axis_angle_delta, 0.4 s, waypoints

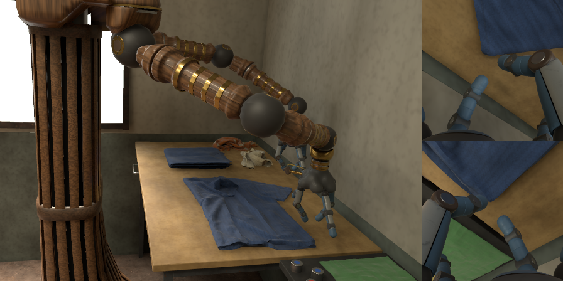R 695 -320 897, 0 0 -100, 100 -1 0, 28, tips 0 -24 179, 146 0 158, 0 23 179, -137 0 165. L 817 134 918, 0 0 -100, -100 1 0, 28, tips 0 24 179, 146 0 158, 0 -23 179, -144 0 160. Base. Camera 21 -1439 1484, 25 93 -26, 97 -24 7

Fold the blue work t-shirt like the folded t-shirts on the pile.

right position: -0.2 0.0 -3.7; gripper: 2.8; thumb: 0.0 0.0 -0.1; index: 0.0 0.0 0.0; middle: 0.0 0.0 0.0; ring: -0.7 0.0 -0.6
left position: 0.3 0.1 -4.7; gripper: 2.8; thumb: 0.0 0.0 0.0; index: 0.0 0.0 0.0; middle: 0.0 0.0 0.0; ring: -0.3 0.0 -0.3
base: 0.0 0.0 0.0
